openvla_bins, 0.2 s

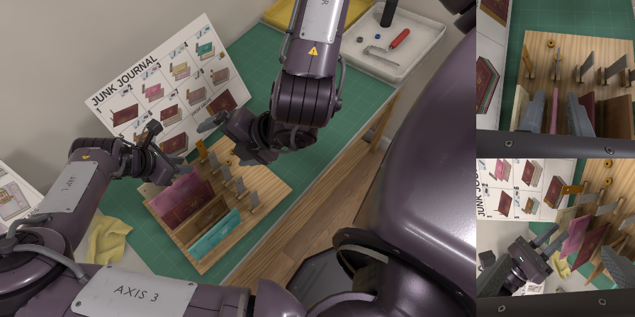R -29 -28 678, -59 14 80, 71 57 42, 110. L -137 16 814, 53 6 85, 66 59 -46, 26. Base. Camera 831, -13 -51 -85

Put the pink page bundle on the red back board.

128 128 128 128 128 128 255 128 129 130 128 128 128 60 128 128 128
